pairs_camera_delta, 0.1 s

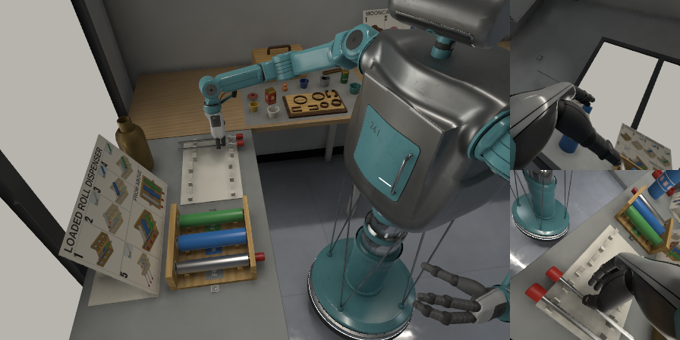R -132 -117 1265, -2 37 93, 13 92 -37, 20, tips 15 29 125, 21 64 125, 4 64 125. L 322 213 614, -86 -29 43, 50 -26 83, 96, tips 15 12 123, 21 -106 124, 4 -106 125. Base. Camera 1660, -4 -70 -71

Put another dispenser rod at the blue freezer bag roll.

R: position x=-1 y=+4 z=+6 grip=+1 thumb thumb_x=+0 thumb_y=+0 thumb_z=+0 index index_x=+0 index_y=+0 index_z=+0 middle middle_x=+0 middle_y=+0 middle_z=+0 | base forward=+0 left=+0 turn_left=+0.0
